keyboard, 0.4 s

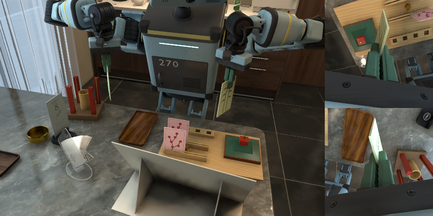R -203 431 963, 1 100 0, -97 1 -25, 2. L 246 426 844, 0 100 -1, -73 0 68, 2. Base. Camera 783, 1 53 85, 100 -3 0

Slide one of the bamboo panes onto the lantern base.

R> x2 L> x2 B -3 -39 -13.7
